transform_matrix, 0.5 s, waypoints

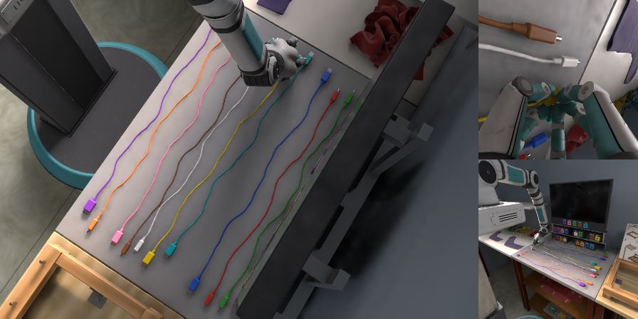R 565 313 25, 2 62 -79, 61 62 50, 12, tips 0 -20 146, 10 -4 141, 6 9 141, -7 8 141, -19 0 144. Base. Camera 748 -245 1274, -11 19 -98, 85 53 1
matrix: -0.792 0.609 0.022 0.565 0.492 0.617 0.615 0.313 0.361 0.498 -0.788 0.025; gripper: 0.012; thumb: 0.000 -0.020 0.146; index: 0.010 -0.004 0.141; middle: 0.006 0.009 0.141; ring: -0.007 0.008 0.141; little: -0.019 0.000 0.144
base: 0.000 0.000 0.000

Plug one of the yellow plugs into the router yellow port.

matrix: -0.733 0.676 0.077 0.571 0.564 0.540 0.625 0.279 0.381 0.501 -0.777 0.078; gripper: 0.000; thumb: 0.000 -0.008 0.138; index: 0.003 -0.001 0.137; middle: 0.001 0.002 0.137; ring: -0.001 0.002 0.137; little: -0.001 -0.004 0.136
